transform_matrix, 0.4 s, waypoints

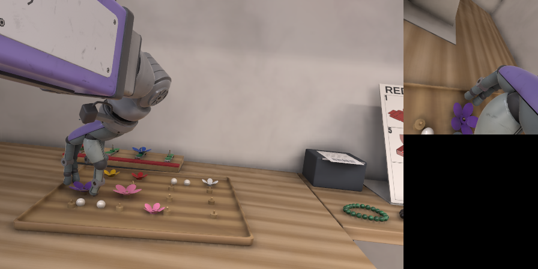R 580 92 28, 2 5 -100, 38 92 6, 50, tips 15 15 122, 24 80 123, 6 80 123, -8 31 78, -19 33 71. Base. Camera 77 -215 225, 97 18 -16, 20 -98 9
matrix: -0.924 0.383 0.025 0.580 0.383 0.922 0.054 0.092 -0.002 0.059 -0.998 0.028; gripper: 0.050; thumb: 0.015 0.015 0.122; index: 0.024 0.080 0.123; middle: 0.006 0.080 0.123; ring: -0.008 0.031 0.078; little: -0.019 0.033 0.071
base: 0.000 0.000 0.000

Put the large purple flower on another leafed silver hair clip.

matrix: -0.921 0.390 0.024 0.581 0.391 0.919 0.053 0.092 -0.001 0.058 -0.998 0.026; gripper: 0.049; thumb: 0.015 0.018 0.122; index: 0.024 0.083 0.123; middle: 0.006 0.078 0.123; ring: -0.008 0.031 0.077; little: -0.018 0.033 0.071
